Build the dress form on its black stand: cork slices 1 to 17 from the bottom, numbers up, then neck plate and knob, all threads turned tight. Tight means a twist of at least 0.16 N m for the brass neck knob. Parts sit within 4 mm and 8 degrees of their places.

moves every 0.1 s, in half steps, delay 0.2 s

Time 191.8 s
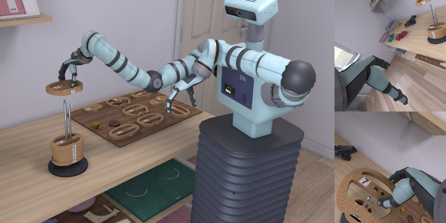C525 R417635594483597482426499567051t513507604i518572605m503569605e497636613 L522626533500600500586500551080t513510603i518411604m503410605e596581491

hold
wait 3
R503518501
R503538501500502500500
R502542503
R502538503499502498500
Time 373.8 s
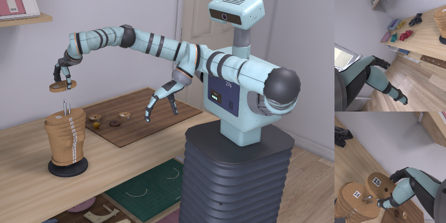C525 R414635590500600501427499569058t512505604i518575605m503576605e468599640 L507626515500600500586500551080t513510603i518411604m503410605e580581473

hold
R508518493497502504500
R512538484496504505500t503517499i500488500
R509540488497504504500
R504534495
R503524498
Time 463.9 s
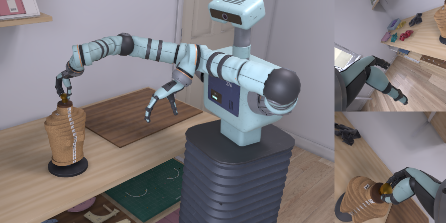C525 R415645587500600500424500565026t512519604i518558605m503557605e466607639 L507626515500600500586500551080t513510603i518411604m503410605e580581473

R503496501500500500500
hold
Rt502509498i499495499m500499500
R503496501500496500500t501503500i500498500
R503498501500486500500t500499500i500501500m500501500
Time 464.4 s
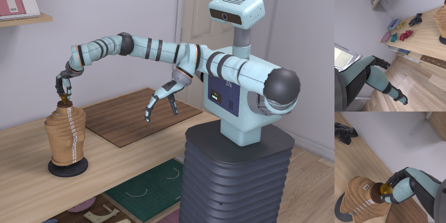C525 R415645587500600500425500566026t512519605i518558605m503557604e466607639 L507626515500600500586500551080t513510603i518411604m503410605e580581473

R503498501497452499500t500499500i500501500m500501500
R503498501497416499500t500498500i500502500m500502500
R501498502498400501500t500497500i500502500m500503500
R501496502499398503500t500497500i500503500m500503500
R503496501501398502500m500503500
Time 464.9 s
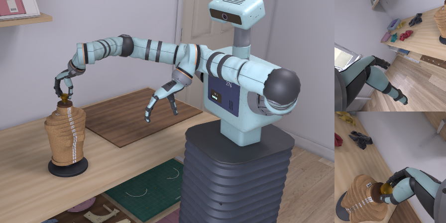C525 R415645587501600499407501536030t512517605i518561606m503559605e466611648 L507626515500600500586500551080t513510603i518411604m503410605e580581473

R504496500500396500500
R503498501499396498500
R501498502497398499500e503534510
R502498499497398499500t501500500m501501501
R502498499498398501500t501504500i500496500m501498501
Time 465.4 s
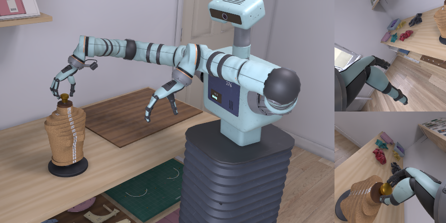C525 R415645587501600501418501443036t512515605i518563606m503562605e470620663 L507626515500600500586500551080t513510603i518411604m503410605e580581473

R503496501498396501500t500506500i500494500m500495500
R504496500499404503500i500493500m500494500
R503496498499444503500t500505500i500499500m500494500
R504496500501486502500t500501500i500496499m500499500
R505496502503506501500t500506498i499494498m500500499
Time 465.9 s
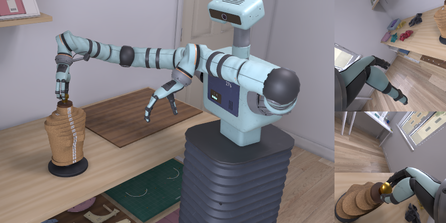C525 R415645587501600499498499400028t513519605i518561606m503559606e467625653 L507626515500600500586500551080t513510603i518411604m503410605e580581473

R504498503500516500500t500511497i499492498m500499498
R504498503500548500500t501511497i499492498m500497498
R503496501502584499500t502511498i500491498
R503496501500598500500
R503496501500600500500
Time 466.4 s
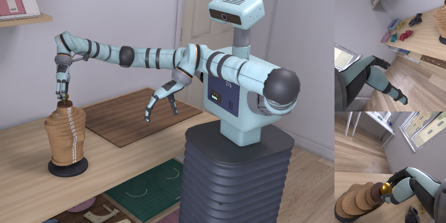C525 R415646587500600500487500401026t512520604i518559606m503558605e468625656 L507626515500600500586500551080t513510603i518411604m503410605e580581473

R503496501500602500500e502478508
R504496500500602500500
R503496498500602500500
R502498499500602500500
R502496499500600500500
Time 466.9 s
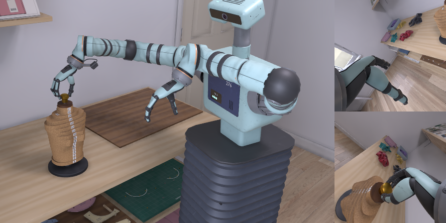C525 R415646587501600500412501452026t512520604i519559605m503558604e469619662 L507626515500600500586500551080t513510603i518411604m503410605e580581473

R502496499502602499500
R502498499502602499500
R502496499503594501500t502509498i499494499m500499500
R503496501503556501500t501503500i500498500
R503496501500508500500t501500500i500501500m500501500
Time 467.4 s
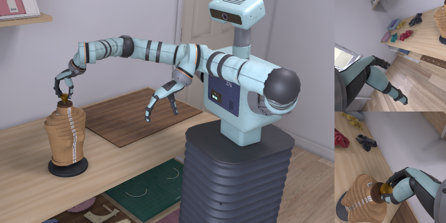C525 R415646587501600499411501545026t511520605i519558605m503557604e466611645 L507626515500600500586500551080t513510603i518411604m503410605e580581473

R501498502499454498500t501499500i500502500m500501500
R502498503500416500500t501498500i500502500m500502500
R504498503500400500500t501498500i500503500m500502500
R504496503500398500500t500497500i500503500m500503500
R503496501498396501500
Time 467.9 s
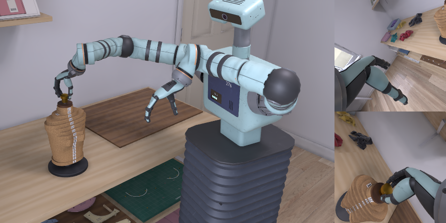C525 R415646587500600500407501537030t512517605i518561606m503559605e466612647 L507626515500600500586500551080t513510603i518411604m503410605e580581473

R502496499498396501500t501498500m500502500
R502496499498396501500t501500500
R501496502497396499500i499500500
R501498502499396498500
R502498499500398500500t500504500i499496500m501498501
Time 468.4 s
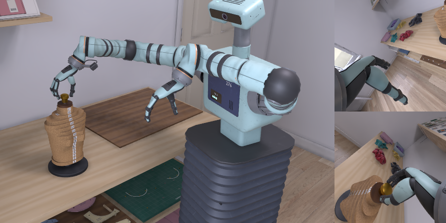C525 R415645587500600501417500444035t512515605i518563606m503562605e470620663 L507626516500600500586500551080t513510603i518411604m503410605e580581473

R502496499498398501500t500506500i500494500m501496501
R503496498498404501500i500494500m500495500
R504496500498444501500t500505500i500499500m500494500
R504496500500486500500t500500499m500494500
R505496502501506502500t500502499i500496499m500499499
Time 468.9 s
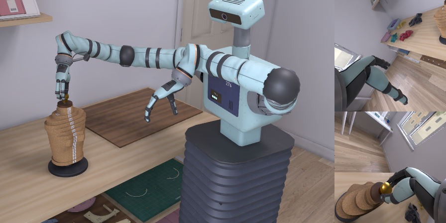C525 R415646587501600500498500400028t513519605i518561606m504559606e467624653 L507626515500600500586500551080t513510603i518411604m503410605e580581473

R504496503501516502500t500507499i500492499m500499499
R504496503502550499500t501512498i500491498m500497498
R503498501502584499500t501513498i500490498
R503498501500598500500t502512497m500496498
R504496503498602501500t503512497e509484532
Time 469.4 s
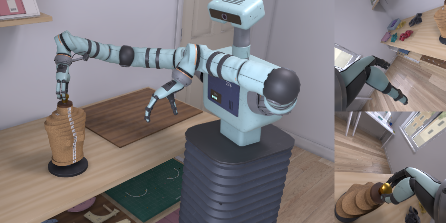C525 R415646587501600500487500401026t512520605i518559606m503558605e468624656 L507626515500600500586500551080t513510603i518411604m503410605e580581473

R503498501500602500500
R503498498500602500500
R504496500501602502500
R503496501501602502500
R502498499500602500500
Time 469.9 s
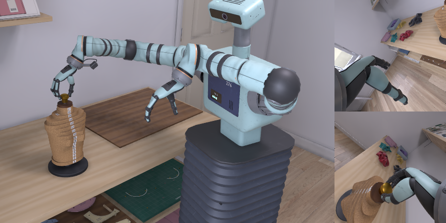C525 R415646587501600500412501452025t512520604i519559606m503557605e469619662 L507626516500600500586500551080t513510603i518411604m503410605e580581473

R502498499502602499500
R502498499502602499500
R502496499503594501500
R503496501503558501500
R503496501501520502500
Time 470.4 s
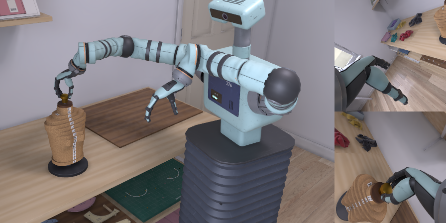C525 R415646587501600499411502545025t512520604i519558606m503557604e466611645 L507626515500600500586500551080t513510603i518411604m503410605e580581473

R501496502
Rt505512498i499492498m501497500
Rt504509498i499494498m500498500
R502496499502496499500t501504500i500498500m500499500
R502498499502486499500t499500500i500501500m500501500
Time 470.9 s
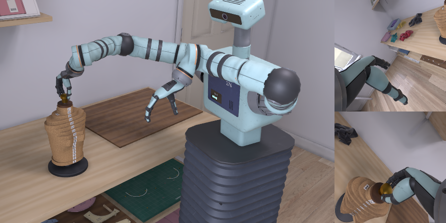C525 R415646587500600499425500567026t511519604i518558606m503557605e466607639 L507626515500600500586500551080t513510603i518411604m503410605e580581473

R503498501499450498500t499499500i500501500m500502500
R503498501499416498500t500499500i500502500m500502500
R502496503498400501500t500498500i500502500m500502500
R502496503498398501500t500496500i500504500m500504500
R503496501498398501500i500503500m500503500
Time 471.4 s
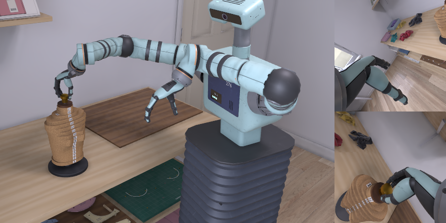C525 R415646586501600500407501537030t511518605i518560606m503559605e466612647 L507626515500600500586500551080t513510603i518411604m503410605e580581473

R502496499498396501500t500499500
R502496499500396500500t501500500m500501500
R503498501500396500500
R503498501497398499500
R502498499497398499500t501504500i499495500m500497500
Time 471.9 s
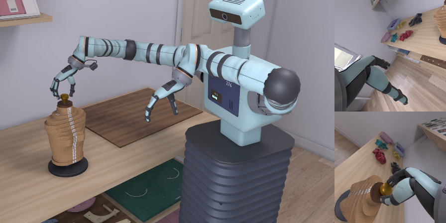C525 R415645587500600501417501444036t511515605i518564606m503562605e469620663 L507626516500600500586500551080t513510603i518411604m503410605e580581473

R502496499498398501500t501506500i499493500m500495500
R503496501499404503500t501506500i500493500
R504496500501444502500t500505500i500498499m500495500
R504496500500486500500t500501500m500495500
R505496502500506500500i500496499m501500500
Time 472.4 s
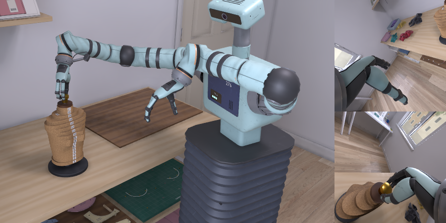C525 R415646587501600499498499400028t513519605i518561606m503559605e467624653 L507626515500600500586500551080t513510603i518411604m503410605e580581473

R504496503501516502500t500506498i500493499m501500499
R503498501503548501500t501511498i500491499m501498499
R503498501502584499500t502513497i499489498m500495498
R504496503500598500500i499490498e514494550
R504498503500600500500
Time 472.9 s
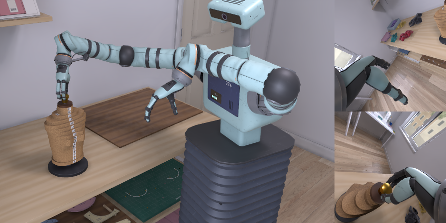C525 R415646587501600500487500401026t512520605i518559606m504558605e468624655 L507626515500600500586500551080t513510603i518411604m503410605e580581473

R503498501500602500500m500496499
R504496500500602500500
R504498500501602502500
R502498499501602502500
R502498499501604502500
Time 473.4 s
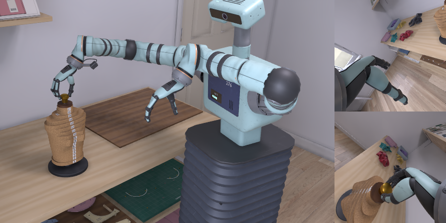C525 R415646587502600500412501452025t512520605i518559606m503557605e469619662 L507626515500600500586500551080t513510603i518411604m503410605e580581473

R503498501500602500500
R502498499502602499500
R502498499503594501500t502509498i499493498m500498499
R503496501504556503500t501503500i500498500m500499500
R503496501501508502500t501500500i500501500m500501500
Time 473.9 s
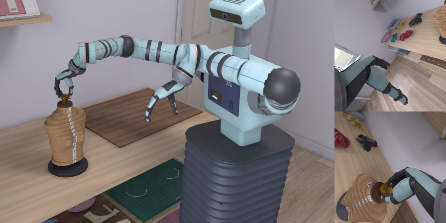C525 R415646587501600499411502545025t512520605i518558606m503557605e466611645 L507626515500600500586500551080t513510603i518411604m503410605e580581473

R503498501500456500500t501499500i500502500m500501500
R501498502499416498500t501499500i500502500m500502500
R502498503498400501500t500498500i500502500m500502500
R502496503498398501500t500496500i500505500m500505500
R503496501498396501500i500503500
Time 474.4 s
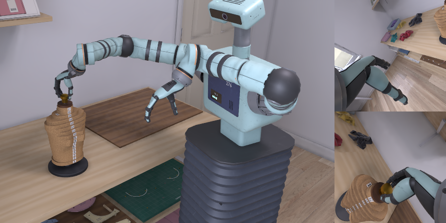C525 R415646587501600500407501537030t512518605i518561606m503559605e466612647 L507626515500600500586500551080t513510603i518411604m503410605e580581473

R502496499498396501500t500499500
R502496499498398501500
R503496501498398501500
R503496501498398501500
R500496500500398500500t501504500i500495500m500497500
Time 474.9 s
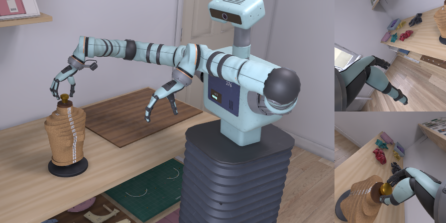C525 R415646587500600500417501444037t512515605i518564606m503564605e470620663 L507626516500600500586500551080t513510603i518411604m503410605e580581473

R500498500500396500500t500506500i500493500m500495500
R503498498498404501500t500506500i500492500m500495500
R505498497498444501500t500505500i500497499m500495500
R504496500500486500500t500501500m500495500
R504496503501506502500m500495500
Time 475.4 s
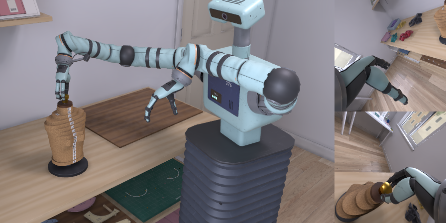C525 R415646587501600500498500400028t513519605i518560606m503560605e467624653 L507626515500600500586500551080t513510603i518411604m503410605e580581473

R504496503501516502500t500504499i500496499m501499499
R504496503502548499500t501508498i499493499m501498499
R503496501502584499500t502512497i499491498m501496498
R504496503500598500500t502513497i499491498m500495498
R505496502498600501500e509486532
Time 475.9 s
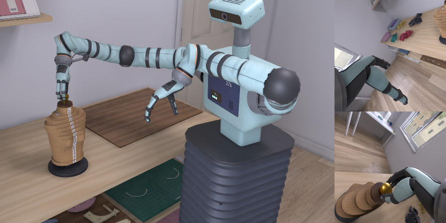C525 R415646587501600500487500401027t512519605i518559605m504558606e468624656 L507626515500600500586500551080t513510603i518411604m503410605e580581473

R504496500500602500500
R503496498500602500500
R502496499501602502500
R503496501501602502500
R502496499500602500500
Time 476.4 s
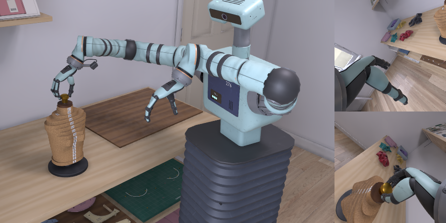C525 R415646587501600500412501452025t512520605i518559605m503557605e469619662 L507626516500600500586500551080t513510603i518411604m503410605e580581473

R502496499502602499500
R503496501502602499500
R502496499503594501500
R502494499503558501500t504513497
R503494501503522501500
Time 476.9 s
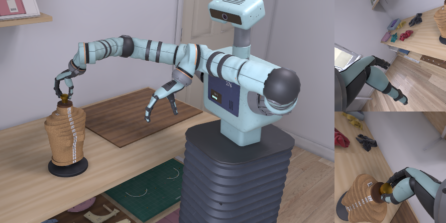C525 R415646587501600499407502536025t511520605i518559605m503557605e466611646 L507626515500600500586500551080t513510603i518411604m503410605e580581473

hold
hold
R502496499500496500500t503510498i500494499m500497499
R503496498500486500500t501503500i500498500m500499500
R503496498500456500500t500499500i500501500m500501500
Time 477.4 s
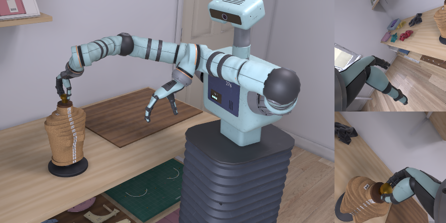C525 R415646587500600500425500567026t512520605i518558605m503557605e466607639 L507626515500600500586500551080t513510603i518411604m503410605e580581473

R502496499500424500500m500501500
R503496501498412501500t499498500i500501500m500502500
R503496501498410501500t499497500i500502500m500502500
R503496501500408500500t500495500i500505500m500505500
R503496501500408500500t500497500i500503500
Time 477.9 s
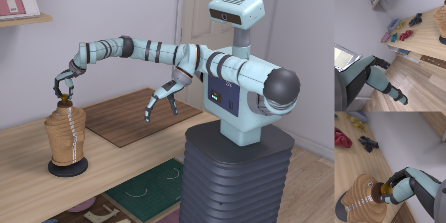C525 R415646586500600500403500524029t512518605i518561606m503559606e467613650 L507626515500600500586500551080t513510603i518411604m503410605e580581473

R503498501500408500500t501499500
R503498501498408501500
R503498501497410499500
R501498502499416498500
R502496499500446500500
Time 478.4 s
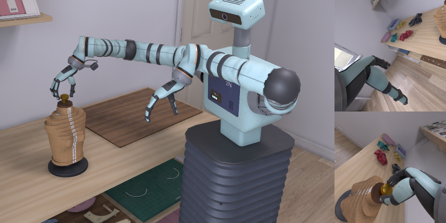C525 R415646586500600500419500441037t512514605i518564606m503564606e470620663 L507626515500600500586500551080t513510603i518411604m503410605e580581473

hold
R504496500
Rt500504500i500496500m501496500
Rt500507500i500494500m501494500
Ri500494500
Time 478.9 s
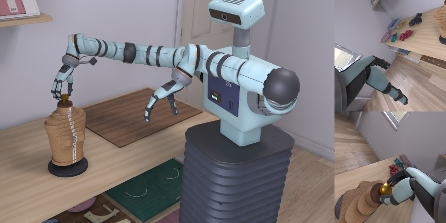C525 R415646586500600500449500414037t512515605i518564606m503564606e469623662 L507626515500600500586500551080t513510603i518411604m503410605e580581473

Rt500506500i500493500m500494500
Rt500505499i500496499m500498499
Rt501516496i500490497m500495498
R503498501t502526491i499484495m500493497
Rt503528489i499483494m500491497
R503496501500506500500t503529490i499481494m500490497
